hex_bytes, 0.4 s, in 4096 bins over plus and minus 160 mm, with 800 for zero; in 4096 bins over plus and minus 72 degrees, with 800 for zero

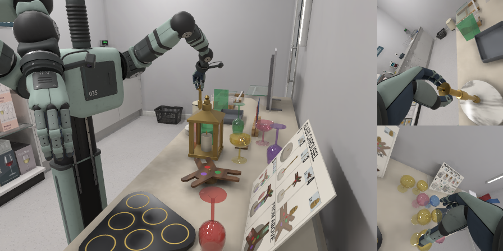R -215 164 395, -1 100 0, 46 0 -89, 81, tips 13 -10 103, 18 89 104, 3 90 105, -11 90 102. L 58 258 1324, 1 100 -1, 37 -1 -93, 28, tips 13 -19 104, 20 -59 105, 5 -60 105, -8 -34 51. Base. Camera 513, 0 33 94, 100 1 0

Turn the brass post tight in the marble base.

7FC8028028008008000008008008008008008008008008008008008007F77FF7FC8027F9CDFD627FD8147FC8008008008008008008008007E6800800800
